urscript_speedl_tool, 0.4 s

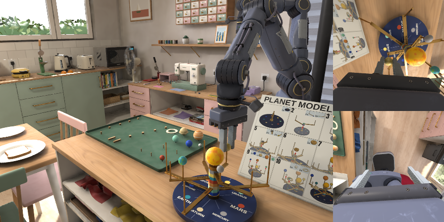R 422 70 1429, 0 100 0, 48 0 88, 110. L 175 322 680, 0 100 0, -84 0 -54, 23. Base. Camera 1317, -1 29 96, 100 3 0

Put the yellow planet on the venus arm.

speedl(in_tool([0.000, 0.000, 0.000, 0.00, 0.00, 0.00]), a=5) # right
rq_move(0) # right
speedl(in_tool([0.000, 0.000, 0.022, 0.00, 0.00, 0.00]), a=5) # left
rq_move(216) # left
set_base([0.000, 0.000, 0.000])
